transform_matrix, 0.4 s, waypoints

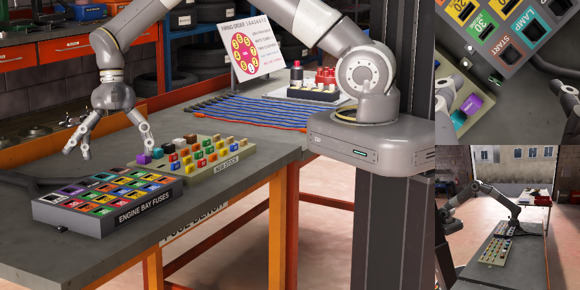R 422 -502 57, 9 21 -97, 90 -44 -1, 133, tips 0 -80 176, 30 124 157, 0 76 178, -30 125 157. Base. Camera 1146 989 563, -55 -79 -29, -82 58 -2
matrix: 0.434 0.896 0.091 0.422 0.871 -0.443 0.212 -0.502 0.231 -0.012 -0.973 0.057; gripper: 0.133; thumb: 0.000 -0.080 0.176; index: 0.030 0.124 0.157; middle: 0.000 0.076 0.178; ring: -0.030 0.125 0.157
base: 0.000 0.000 0.000

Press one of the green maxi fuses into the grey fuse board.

matrix: 0.538 0.838 0.084 0.415 0.823 -0.545 0.164 -0.503 0.183 -0.019 -0.983 0.060; gripper: 0.106; thumb: 0.000 -0.069 0.176; index: 0.030 0.125 0.157; middle: 0.000 0.057 0.178
